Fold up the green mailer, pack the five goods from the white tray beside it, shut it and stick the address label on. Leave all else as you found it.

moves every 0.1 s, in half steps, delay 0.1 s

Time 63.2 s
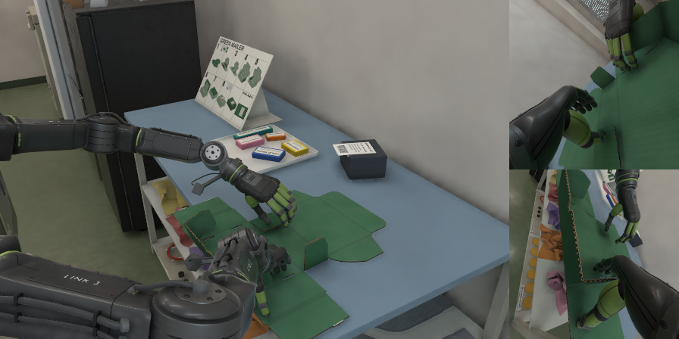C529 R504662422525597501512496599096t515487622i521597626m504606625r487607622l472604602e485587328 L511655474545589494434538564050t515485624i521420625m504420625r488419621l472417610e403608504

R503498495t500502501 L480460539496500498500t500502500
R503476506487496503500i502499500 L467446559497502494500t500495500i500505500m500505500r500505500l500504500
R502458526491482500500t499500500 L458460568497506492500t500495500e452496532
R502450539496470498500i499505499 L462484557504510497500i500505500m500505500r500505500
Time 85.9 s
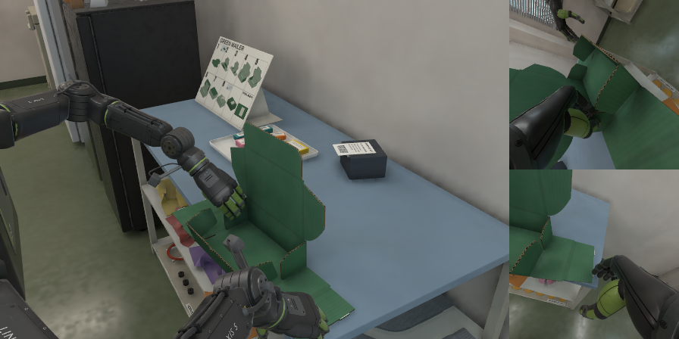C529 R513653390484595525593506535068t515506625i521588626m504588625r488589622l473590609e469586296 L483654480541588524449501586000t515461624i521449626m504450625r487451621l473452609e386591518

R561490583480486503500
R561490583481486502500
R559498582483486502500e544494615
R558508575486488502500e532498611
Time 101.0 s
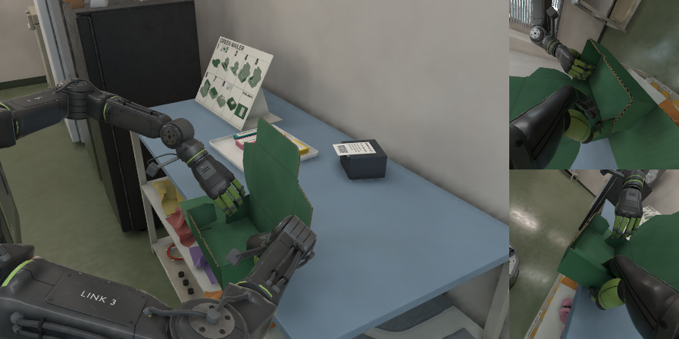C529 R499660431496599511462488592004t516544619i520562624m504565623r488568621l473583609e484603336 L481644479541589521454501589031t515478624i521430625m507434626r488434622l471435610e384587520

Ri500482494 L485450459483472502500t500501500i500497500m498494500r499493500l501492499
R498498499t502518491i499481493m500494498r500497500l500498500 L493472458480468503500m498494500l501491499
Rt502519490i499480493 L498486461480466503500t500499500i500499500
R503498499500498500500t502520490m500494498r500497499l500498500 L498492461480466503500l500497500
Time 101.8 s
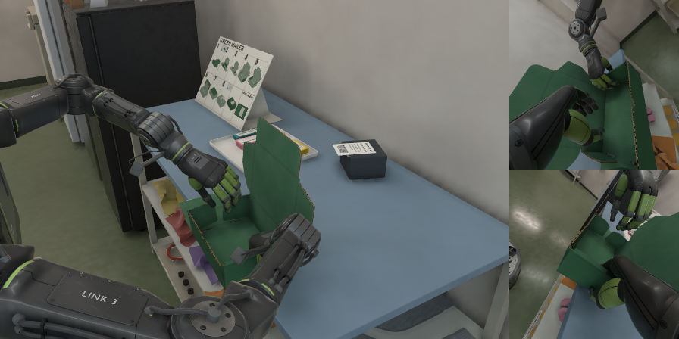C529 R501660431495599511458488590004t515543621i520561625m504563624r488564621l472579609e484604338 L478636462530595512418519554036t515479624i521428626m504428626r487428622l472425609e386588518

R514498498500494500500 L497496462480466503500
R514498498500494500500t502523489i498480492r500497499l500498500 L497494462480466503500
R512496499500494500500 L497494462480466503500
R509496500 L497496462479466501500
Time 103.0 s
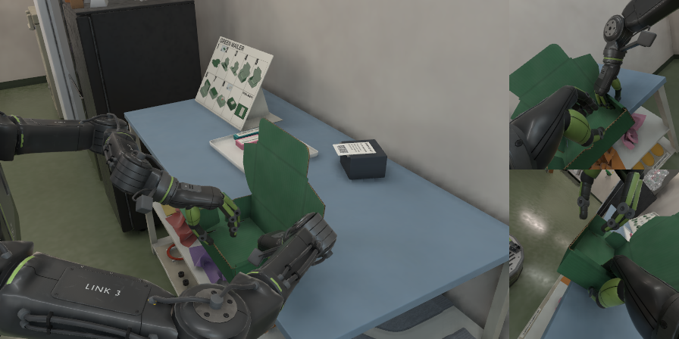C529 R506660431494599511453488588004t515543622i518561625m504562624r487563621l472574609e485603343 L481637435533594499408532477036t515479624i521428626m504428626r487428622l472425609e407608501

L520522440499470484500
Rr500498500l501498500 L524526454501480489500
L524524472501490494500
L513512489
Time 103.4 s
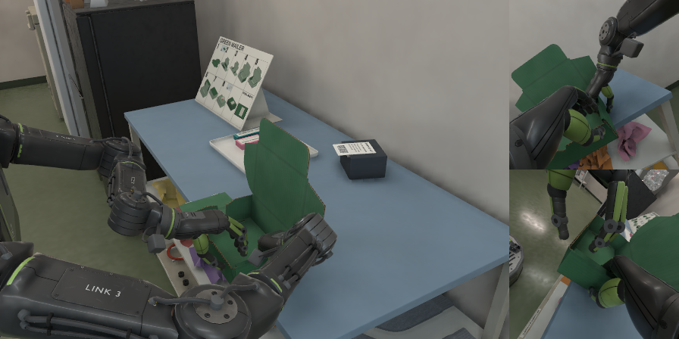C529 R506660431494599511453488588004t515543622i518561625m504562624r487563621l472571609e485603343 L487643424542590505418541461036t515479624i521428626m504428625r487428622l472425609e417616484

hold
Rt503522489r501497499l500498500
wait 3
Rm501492497r500498500l500498500 L496496503
hold
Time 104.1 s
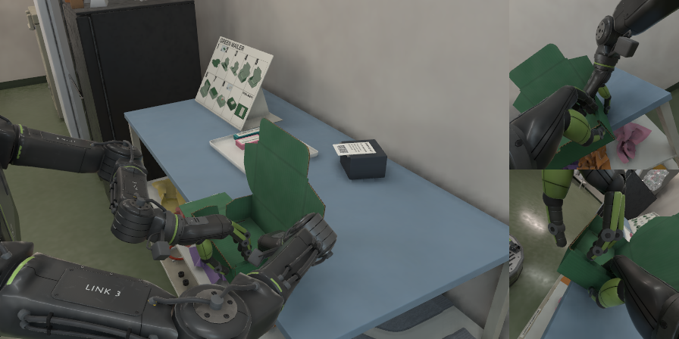C529 R506660431494599511454488588004t515543622i518561625m504562624r488563621l473569609e485603343 L488644423543590505418541460036t515479624i521428626m504428625r487428622l472425609e418617482

hold
Rt502522489m500493496r500497499l500498500
hold
Rt502521489l500498500
Rt501514494i502483494m501495498r500499500 L500500504
Rt501509496i502486495m501496498l500499500 L505504512500502500500
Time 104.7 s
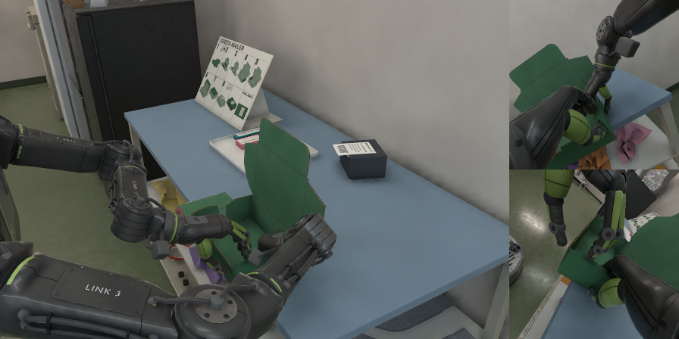C529 R506660431494599511453488588004t515543622i518561625m504562624r487563621l473566609e485603343 L488643423543590505418541460036t515479624i521428626m504428625r487428622l472425609e418617482

Rt500506498i502488496m501497499l500499500 L506510514
Rt499503499i500490497m500498499r500499500 L504512513500502500500
Rt499503499i500492497r499500500 L501516507
Rt499503499m500499499l500499500 L500518504
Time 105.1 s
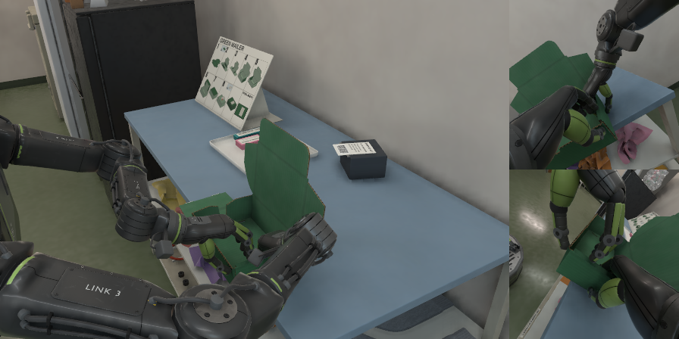C529 R506660431495599511454488588005t515541622i521560625m504562624r487563622l473564609e485603343 L490645426543590505418541461037t516480624i521428626m504428625r487428622l472425609e417617484

Ri500493497 L499524502e496504503
Rt500503500i500494498r501498499 L499526502t499498500
Rt501502499 L501526503500500504500
Rt501503499l500499500 Li500502500
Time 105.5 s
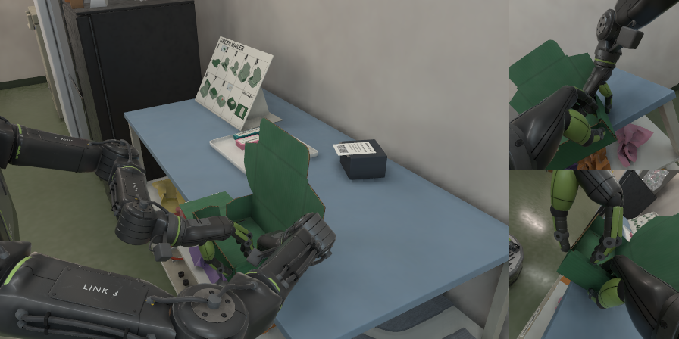C529 R506660431495599511454488588006t514540623i522560625m504562623r487563621l472564609e485603343 L489646426545589505419544462037t515479624i521426625m504428625r487428622l472425609e416617484

Rr501500500 Li500503500
hold
Rl500499500 Li500504501
hold
Rt502504499i499494498 Li500505501
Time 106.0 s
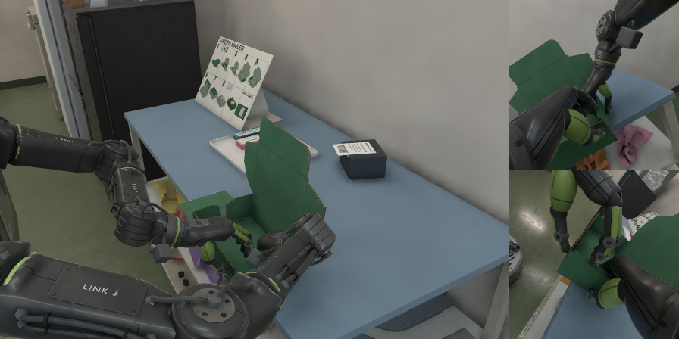C529 R506660431495599511454488588006t514540623i522560625m504562623r488562621l472563609e485604343 L489646425546589505419544462037t515479625i521426625m504428625r487428622l472425609e416618484

Rt503514495i499489497m500497500r500499500l500499500 L502506505i500505500
Rt505526488i498483493m500494498r500497499l500498500 L499482506t500501500i500503500m500498500r500498500l500498500
Rt505527486i499481492 L479460519t500514500i500489500m500486500r500487500l500486500
Rt504525488i499483493r500497499 L449446537498500504500t500519499i500483500m500484500r500486500l500485500e481474546
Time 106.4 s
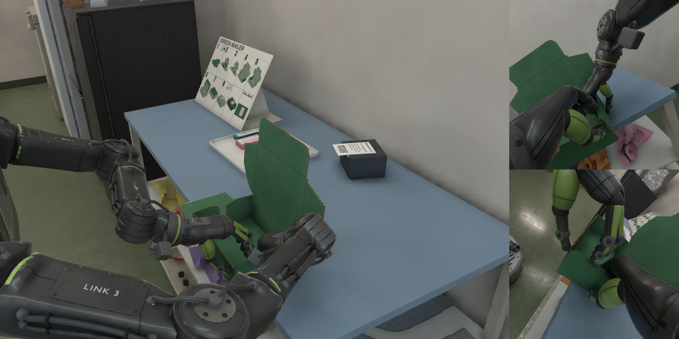C529 R506660431494599511454488588004t515541622i521560625m504561623r488562621l472562610e485603343 L489644426544590505418542462037t515480625i521429626m504427626r487426622l472424609e416616486

Rt502511496i500492498m500497499r500499500l500499500 L435456561495500504500t500515499r500487500e461476567
Rt499499500i499500500m500501500r500501500l500501500 L438474581494500508500t500506499i500493499e439482579
Rt500497500i499503500m500503500r500503500l500503500 L444488591493498510500e424484582
Rt500495500i500504500m500505500r500505500l499505500 L450494593493498510500t500499501e416478580
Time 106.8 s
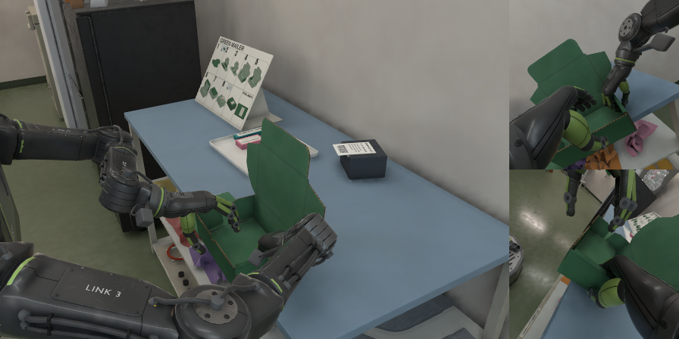C529 R506660431495599511454488588005t515541623i522560626m504561623r488562621l472562610e485603342 L478637438541591502417538460069t515496624i521412626m504412626r487412622l472410609e408613497

R497468501t500485501i500512500m500512501r500511500l500509500 L451496594492498512500e406476577
R497424501t500489501i500507499m500503501r500503501l500504500 L451494594490500511500e396470570
R495400509500500496500t500482501i499512499m500511501r500510500l500512500 L451494594491500509500t500499500e393464559
R489404521498502490500t500476501i499519500m500518501r500514501l499521499 L451494594493498510500
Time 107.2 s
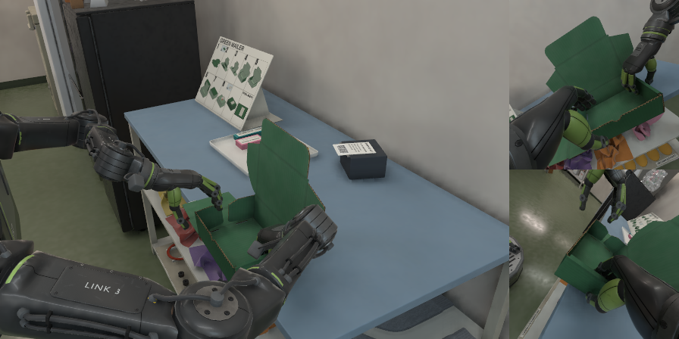C529 R506653431495599511454488588026t515529623i522570625m504570624r488570621l472570610e486600341 L467636458534594497414529457068t515495625i521412625m504412625r487411622l472410609e388607513

R477432544498506481500t500467501i500529501m500526502r500526501l500528495 L451494594493498510500
R468466567498510474500t500470499i500526500m500527500r500525501l500522494 L451496594491498509500
R463500576498512470500t500481498m500520500r500519499l501514494 L446502591487496507500
R465520572498512470500i500507498m500511499r500512499l500507496e503480547 L441510589485492503500
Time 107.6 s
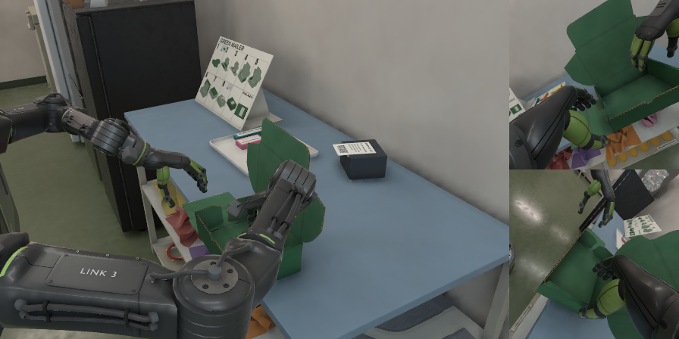C529 R501639442511599509457497590093t515492624i521602626m504599626r488597623l472599605e488591346 L455636480527596490413520454068t515494625i521412625m504412625r487411622l472410609e357597523

R475552548499508479500r500507499e499504540 L437518582485486499500
R488580519500502491500e495530522 L435524579482484495500
R498590499 L435532574480482494500
R500578496 L436540571480480494500
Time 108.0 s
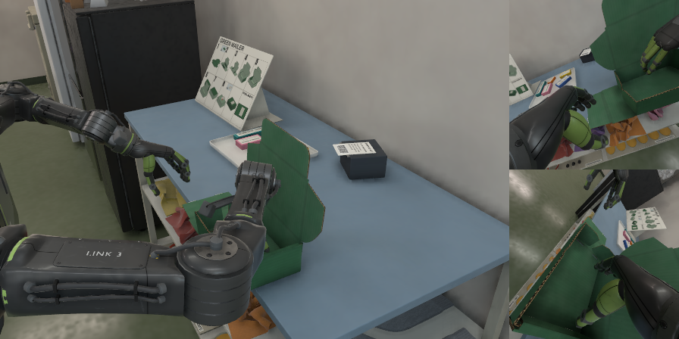C529 R497652451523597507461503592096t515488623i521603625m504606625r488606622l473601604e487595352 L441640498530593480418514444068t515494625i521412625m504412625r487411622l472410609e333588520

R500560496 L453560552482482495500
R499542497 L475582532484482496500
R501528498 L491598513486482497500
R500532496i500503499 L498604504488482496500
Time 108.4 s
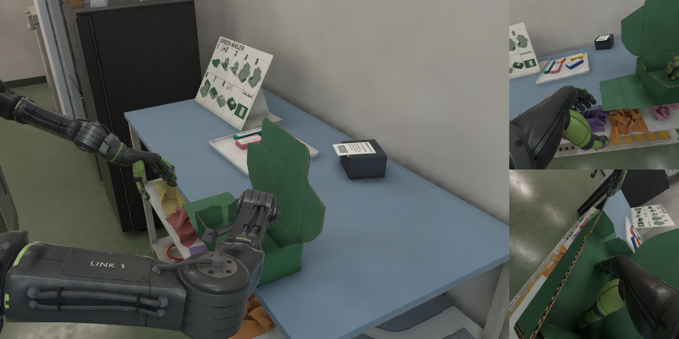C529 R497662451523597508461501592096t515488623i521604625m504606625r488606622l473601604e486599353 L433652507535590473426509433068t515494625i521412625m504412625r487411622l472410609e328586518

R500534496i501503499 L503590499490484497500
R500532496 L504568500492488498500
L505540503496492500500
Ri502502499
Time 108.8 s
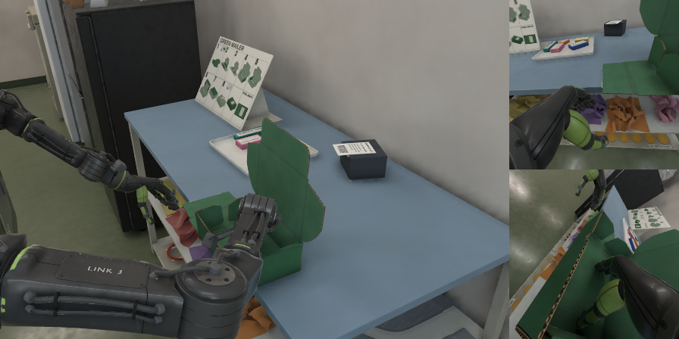C529 R497662451523597511461498592096t514487623i520605624m503606625r488606622l473601604e485601352 L433671507541586471434506425068t515494625i521412625m504412625r487411622l472410609e333595519

Rt501501500
Rm501501501
Ri503504499
Rt502503501m501502501
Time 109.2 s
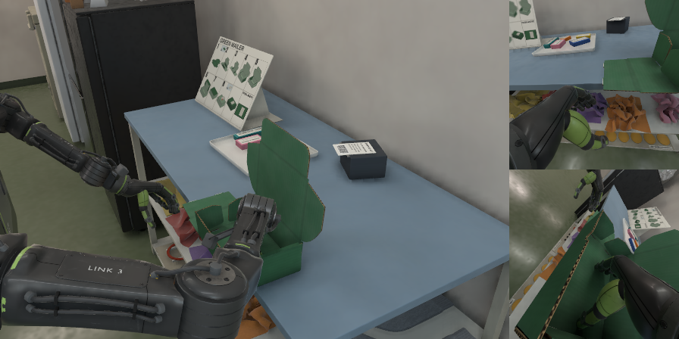C529 R497662451523597512461498592096t514486622i520604625m504605625r488606622l473601604e485601352 L434673508541586471435505424068t515494625i521412625m504412625r487411622l472410609e334596519

hold
Rm501502501 L506502501
Rt502503501i503503499m501502501 L508502502
hold
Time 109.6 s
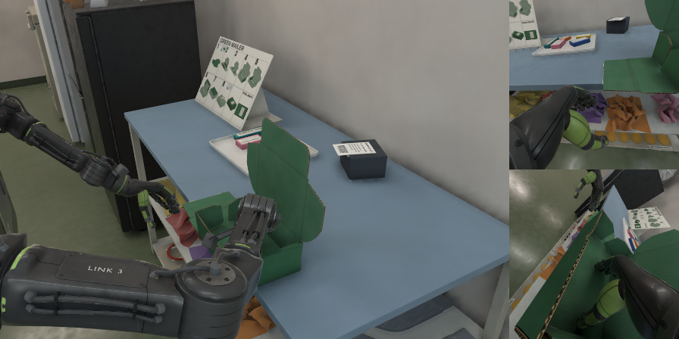C529 R497662451523597512461498592096t515486622i521606624m504606625r488606622l473601604e485601352 L434673508541586471435505424068t515494625i521412625m504412625r487411622l472410609e334597519

Rt502504501
Ri502501500m501503501
Ri501500500
Rt502505501i501499500
Rt502506501
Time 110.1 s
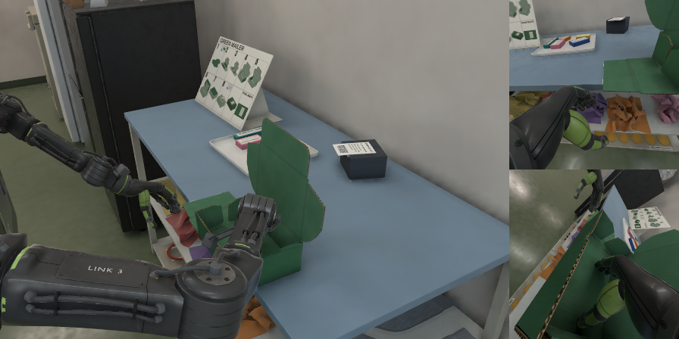C529 R498662451524597511461499592096t515487622i522608623m504606625r488606622l473601604e485601352 L434673508541586471435505424068t515494625i521412625m504412625r487411622l472410609e334597519

Rt502505501i500498501m500503502
R498532495491500500500
Ri500496502
hold
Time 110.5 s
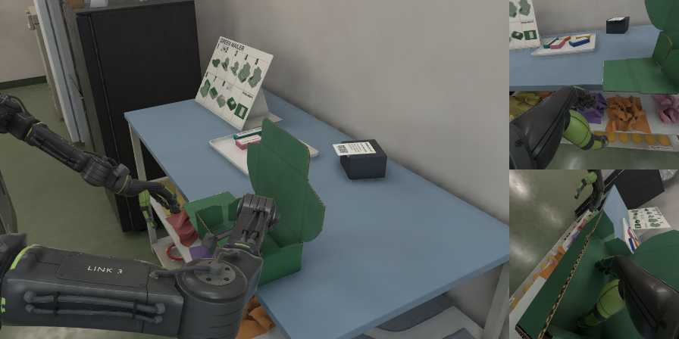C529 R497662451524596512461499592096t515488622i522608623m504606626r488606622l473601604e486601352 L434673508541586471435505424068t515494625i521412625m504412625r487411622l472410609e334597519

R500532496i500496501
hold
hold
R500532496i500497501m501503500
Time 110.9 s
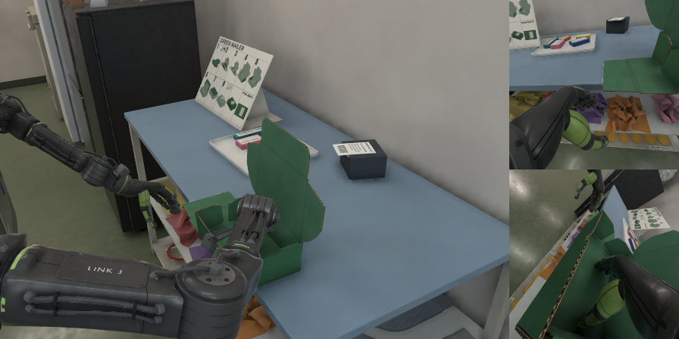C529 R497662451524596512461498592096t515488622i522607624m504606626r488606622l473601604e486601352 L434673508541586471435505424068t515494625i521412625m504412625r487411622l472410609e334597519

Rt503504501
Ri499496501
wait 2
Ri500495502
Ri500494502m502504500
Rt504504501i500493502
Ri499492502
Ri499491503
Ri499489503 L505504498e507496504
Ri499488503 L520524488500502500500
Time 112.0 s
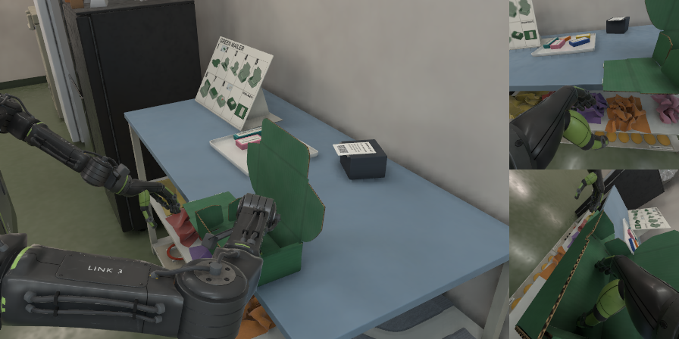C529 R497662451524596512461499592096t515488622i521606624m504606625r488606622l472602604e485601352 L434673508541586471435505424068t515494625i521412625m504412625r487411622l472410609e335597519

Ri499487503 L534536477500506500500
Ri499486503 L532514469
Ri500486503 L525474470
Rm501500500 L525444477
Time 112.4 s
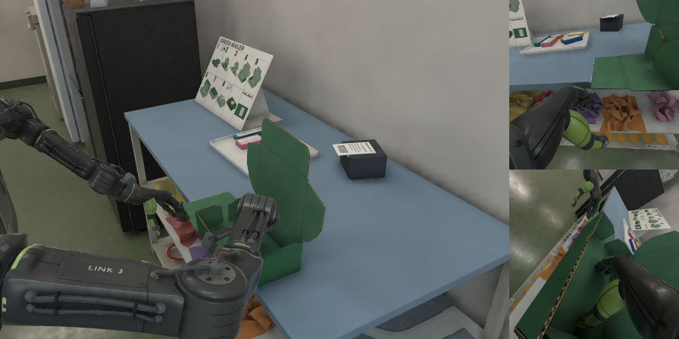C529 R497662451523597512460498592096t515488622i520604624m505610625r488606622l472602603e485601352 L440675502541586470433505426068t515494625i521412625m504412625r487411622l472410609e340601520

Rt504504501i501487503m499498500 L531434484503500499500
Rm499497500 L536430483504502497500
Ri501487503 L537432476506504497500t500496500i501506500m500505500r500505500l500504500
Rt504504501i502487503 L533432467513506496500
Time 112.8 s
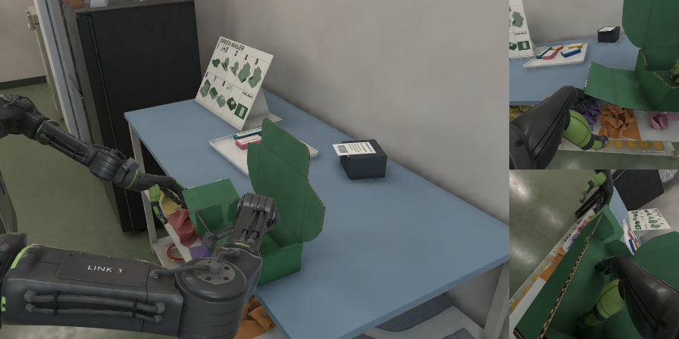C529 R497662452523597512460498592096t515488622i520604624m505608625r488606622l472602603e485601352 L445662499542586471434508425068t515494625i521411625m504412625r487411622l472410609e341599520

L527436457519506494500t500496500i500506500m500505500r500505500l500504500
L525448452523504490500t500496500m500503500r500503500l500502500
Rt504504501 L526462450528502485500t500494500i500504501r500506500l500505500e541528499
Ri502487503 L527472451531498480500t501482498i500510500m500505499e550538494
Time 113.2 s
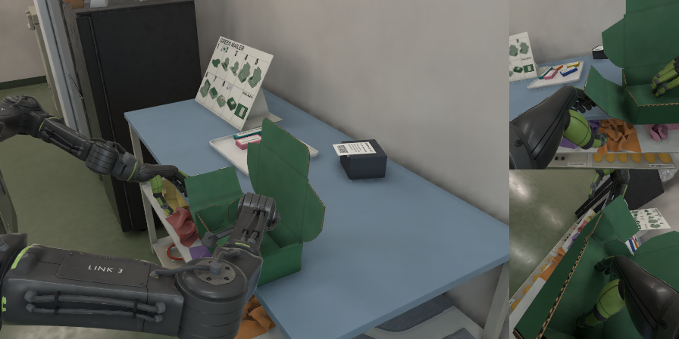C529 R497662452523597512460498592096t515488622i520604624m504607625r488606622l472603603e485601352 L450650491547587483433523429057t515489625i521418625m504417626r487417622l472415609e346600521

L527476451532496478500t502470494i500517498m500509498
L526484450529496479500t503466491i500521496m500513498l500501500
L526490450527496478500t499510501i501496500m500500501
L522494457523496482500i501488502
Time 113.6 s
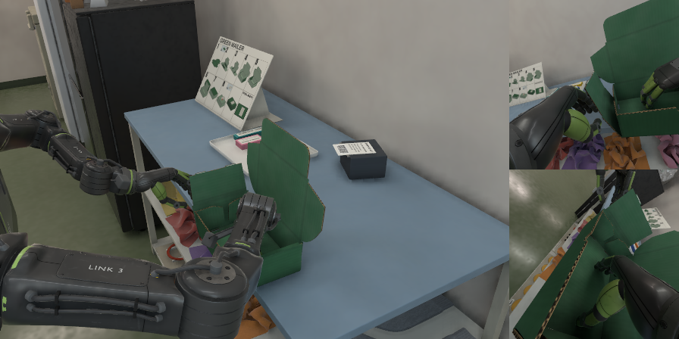C529 R497662452523597512461498592096t516488622i521604624m504607625r488606622l472603603e485601352 L457645481562578506442550436013t517459619i520435623m504428624r487422622l472420609e360613517

L517498468518496487500i501483502m500494501
L510498485i501489501
Rt503504501i502487503
hold
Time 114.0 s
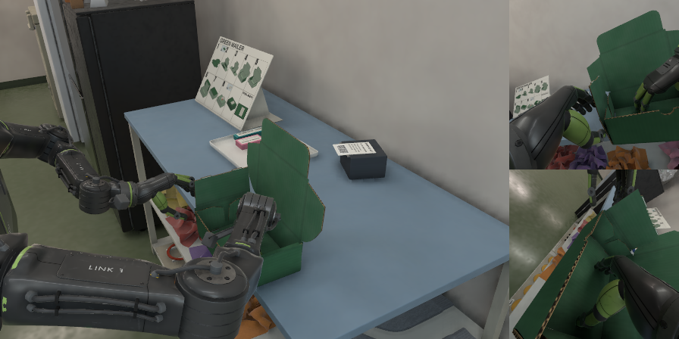C529 R497662452523597512461498592096t516488622i521604624m504607625r488606622l472603603e485601352 L459644477566574513446559440048t515483624i521418626m504422625r487422622l472420609e365618514

L503502499i500500499
Li500502499
L503502499500500500500i500503500
Li500504500
Lt500498500m500503500r500503500l500503500
L509500491505496498500i500505500
L516498481511490497500i500505500r500502500l500502500e545526478
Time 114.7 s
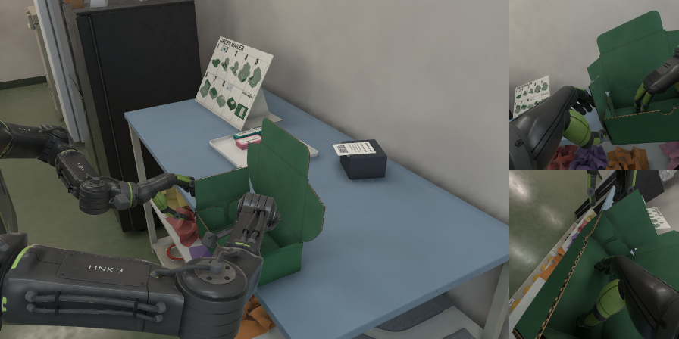C529 R497662452523597512461498592096t516488622i521604624m504607625r488606622l472603603e485601352 L459644477566574514447559440047t515483624i521419625m504423625r487423622l472421609e365619514

Rt502504501 L519498481513490496500i500505500
L518498491511496497500t500496500i500502500m500501500
L518500496511500501500t501490499i500504500m500503500
L520502497513504505500t501485497i500506499m500504499
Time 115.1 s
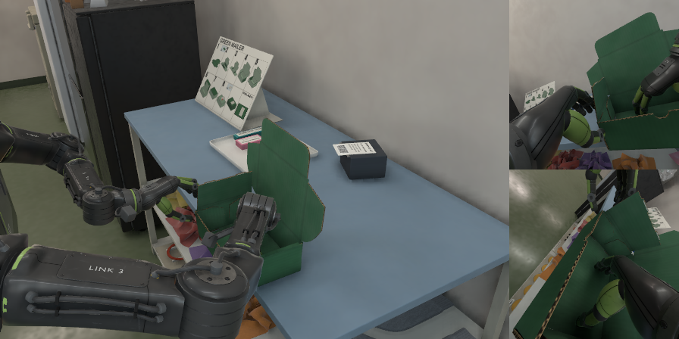C529 R497662452523597512461498592096t516488622i521604624m504607625r488606622l472603603e486601352 L462644474567570524451566443039t515479624i520424625m504426625r487424622l472422609e373623510

L523504490518508514500t500503500i501501500m500499500
L524506483519510524500
L524508483517510524500t501509502
L521508486510508521500t501505501
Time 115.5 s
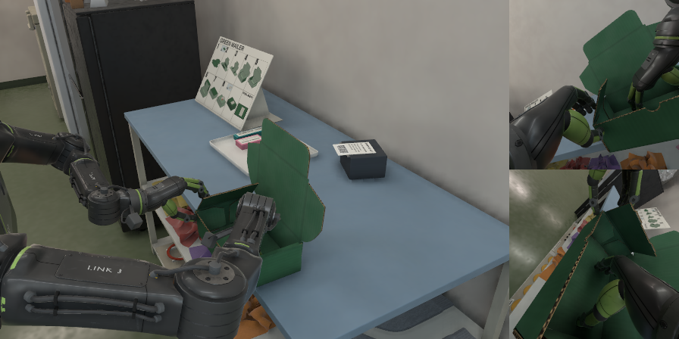C529 R497662452523597512461498592096t515488622i521604624m504607625r488606622l472603603e485601352 L465644472559575530440566454042t515481624i520423625m504425625r487424622l472422609e379622509

L511508492504504513500t500502501i502502501
Lt500499500
hold
hold
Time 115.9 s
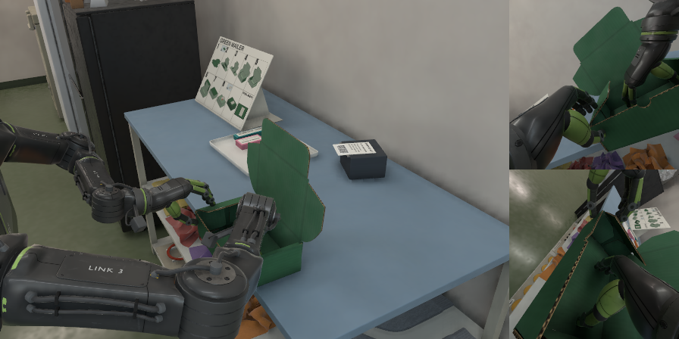C529 R497662452523597512461498592096t515488622i521604624m504607625r488606622l472603603e485601352 L466645471556577531436563456043t515482625i521423626m504425625r487424622l472422609e380622509

Li501503499
hold
Li501504499
hold
Lt500499500
Li501505500
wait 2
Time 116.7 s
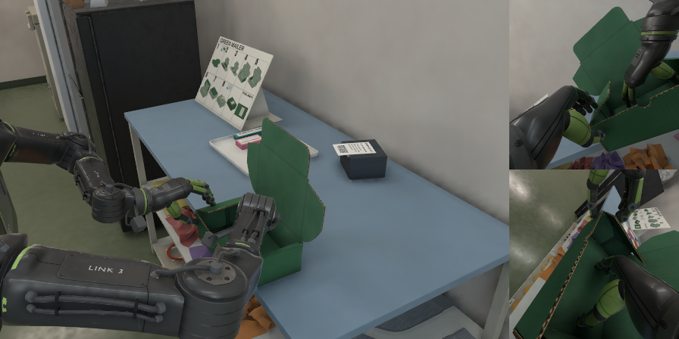C529 R497662452523597512461498592096t515488622i521604624m504607625r488606622l472603603e486601352 L466645471556577531436563456043t515482625i522424626m504425625r487424622l472422609e380622509

Li500505499
hold
Lt500498499i500506499
L507506499500504509500
L513508497499506520500i500506499e517480506
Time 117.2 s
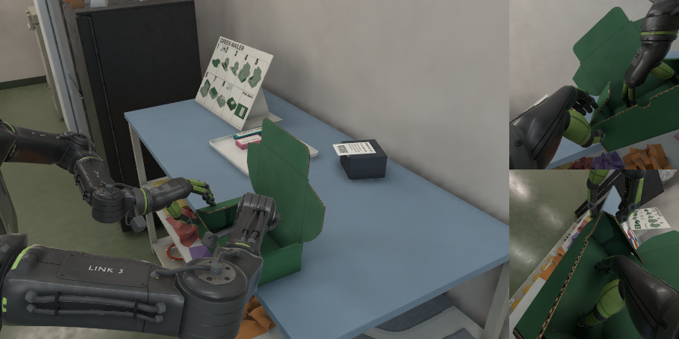C529 R497662452523597512461498592096t515488622i521604624m504607625r488606622l472603603e486601352 L467645471554578531435562457042t515482624i521425625m504425625r487424622l472422609e381622509

L514508498499510529500
L513508500500516531500t500499500
L511506501501520532500i500503500
L508504502503526529500i500502500
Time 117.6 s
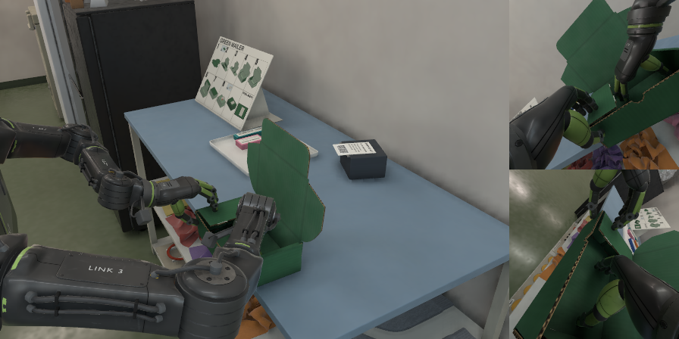C529 R497662452523597512461498592096t515489622i521604624m504607625r488606622l472603603e485601352 L468646471539588526419547464041t515482624i521428625m504425625r487424622l472422609e384615512

L507506504502530526500i500501500
Rt503504501 L506506505503530524500t500500501i500498501m500498501r500498500l500498500
Ri503487503 L503508506501530523500t500511501i500486501m500486501r500488500l501491500
L502510505501532521500t500513500i500484500m501484501
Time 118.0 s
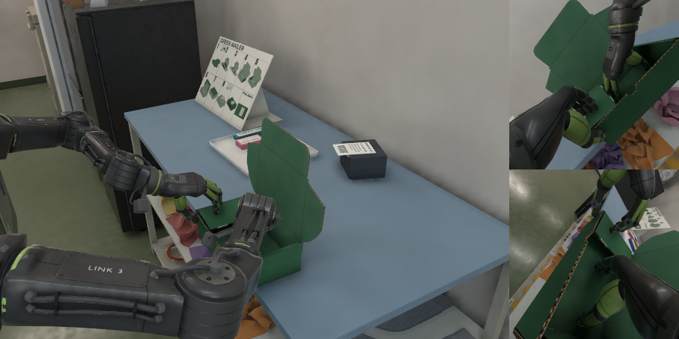C529 R497662452523597512461498592096t515489622i521604624m504607625r488606622l472603603e485601352 L468646471530593522408534482042t515483624i521427625m504424625r487423622l472421609e382610515

L500512509500534518500i500484499m501484501
L497510510502536514500t500504500i500490499m501491500e475464518
L495512509501536512500i500499500l500499500e476464517
Ri502487503 L497514510499536511500t500497500m500496500r500501500l499498500
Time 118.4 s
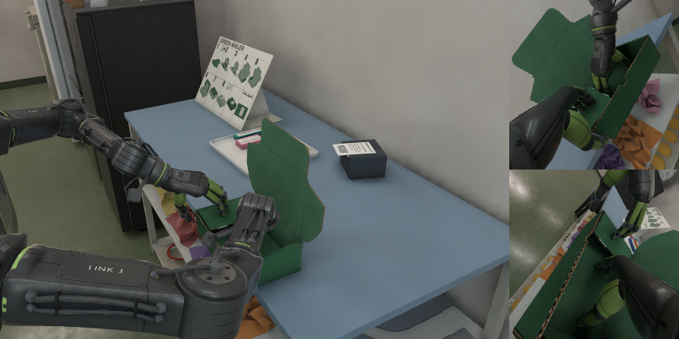C529 R497662452523597512461498592096t516489622i521604624m504607625r488606622l472603603e486601352 L468648472524595517403524507072t515495625i521408625m504407625r487413622l473413609e378602518

L500514509498536512500i500506501m500504501l499499500
L503514513497536514500
L506518514497536514500i500504500
Rt503504501 L511518517497536514500m500505500
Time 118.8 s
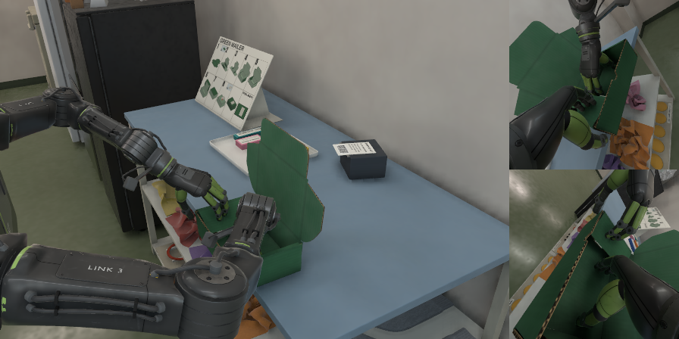C529 R497662452523597512461498592096t516489622i521604624m504607625r488606622l472603603e485601352 L467649473521597510407517533066t515492624i521414626m504408625r487412621l472412609e375596521

L517518520497534514500m500505500
L520516522497534514500t500499500i500501500m500501500r500501500l500501500
L520516522497534514500t500495500i500506500l500507500
L521514520497534514500t500493500i500504500m500501500r500501500l500504500
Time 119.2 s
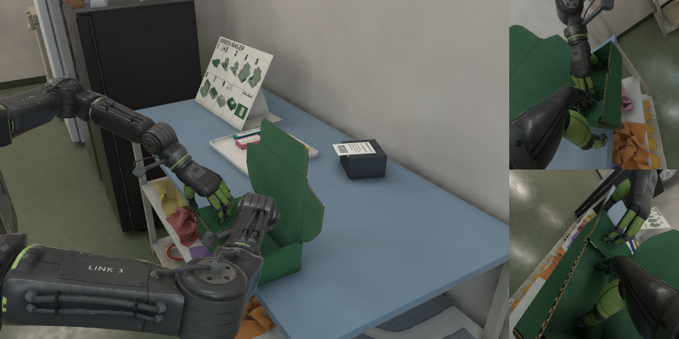C529 R497662452523597511461498592096t516489622i521604624m504607625r488606622l472603603e485601352 L470651476515599504418510556063t515491624i521415625m504411625r488412621l472413609e378589521

L524514519498536512500
L528514519501536512500t500494500i500503500m500505500l500501500
L531516518501536512500t500495500i500504500m500505500l500503500
L533514519501536512500t500495500i499505500r500501500
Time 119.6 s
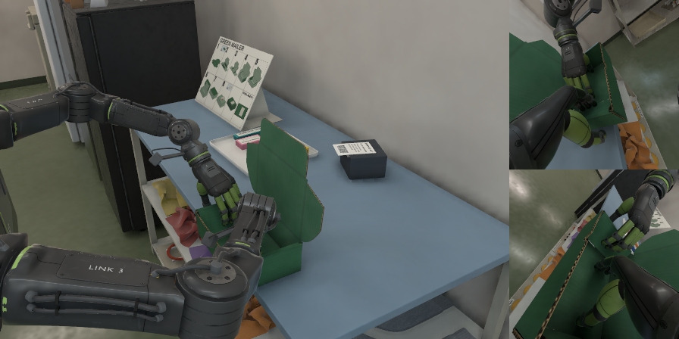C529 R497662452523597512461498592096t516489622i521604624m504607625r488606622l472603603e485601352 L476654480506600500438504578051t515483624i522419625m504414625r488412621l472418609e390593516

L528512516502530510500t500496500i499505500m500504500r500501500l500503500
L523508512501522507500t500496499i499506499m500504499l500503500
Ri501487503 L514508507500514504500t500496499i500506499m500504499r500501500l500504500
L506508505i500506500m500503500r500501500l500504500
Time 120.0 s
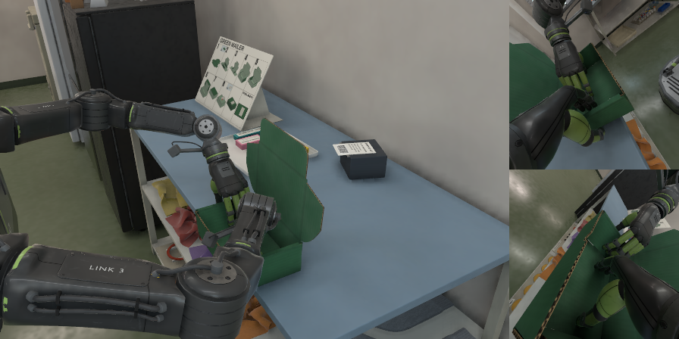C529 R497662452523597511461498592096t516489622i521604624m504607625r488606622l472603603e486601352 L480656482500600499452501588042t515478624i521422625m504419625r488413621l472422609e399596511

L503506506500502500500t500498500i500505500m500503500
L502506505t500498500i500505500r500501500l500502500
L503506504498502499500t500498500i500505500m500502500l500502500
L503506504t500498500i499505500m500502500r500501500
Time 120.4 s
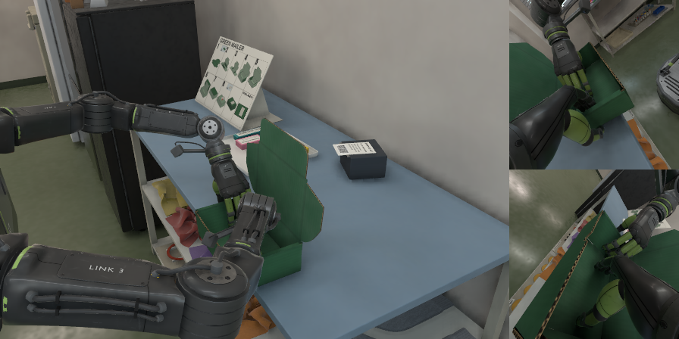C529 R497662452523597511461498592096t516489622i521604624m504607625r488606622l472603603e486601352 L481657483500600498454502589037t516475624i522425625m504422625r488414621l472426609e400597510

L503508504t500497499i499505499m500502500r500501500l501502500
L503508504498502499500t500496499i499506499m500503500r500501500l501502500
L503506504t500495499i500506499m500503500r500501500l500502500
L502506505t500495500r500502500
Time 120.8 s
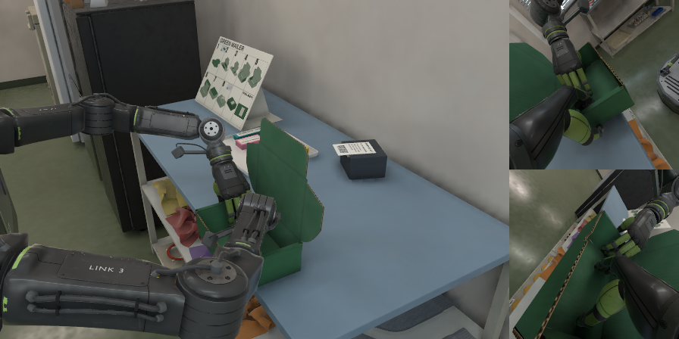C529 R497662452523597511461498592096t516489622i521604624m504607625r488606622l472603603e486601352 L481658483501600497455503589031t516472623i521428625m504425625r488415621l473428609e400598510

L502506505498500499500t500495499i500506499m500502499l500502500
L502508505t500494499i500507499m500503500r500502500l500502500
L503508506498502499500t500494499i500509499m500503500r500502500l500503500
L503508508t500494499m500503500r500502500
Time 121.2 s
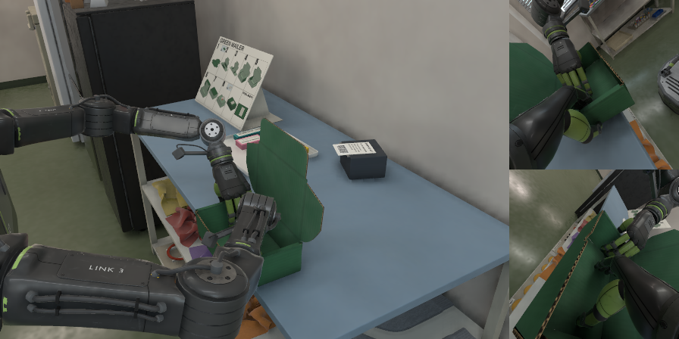C529 R497662452523597511461499592096t516489622i521604624m504607625r488606622l472603603e485601352 L482659483502600495456505590022t516466622i522429625m504428625r488418621l472430609e401599509

L501510507496500498500t500493498i499510498m500504499r500502500l500502500
L500510509489500494500t500492498i499512498m500505499r500502500l500502500
L500508509489500494500t500491497i499513497r500502500
Lt500490497m500505499r500503500
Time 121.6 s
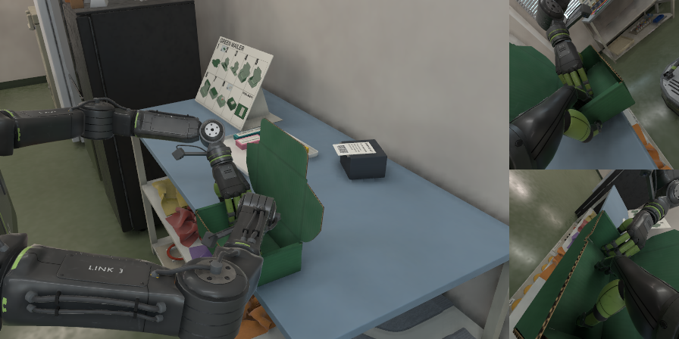C529 R497662452523597511461499592096t516489622i521604624m504607625r488606622l472603603e485601352 L482659484505599489457512589021t516465622i522430625m504429625r488420621l472432609e400601509

Lt501489497i499514497l501502500
Lt501489496m500505499r500503500
Lt501487495i499515496r500503500
Li499515496m500506498r500503500
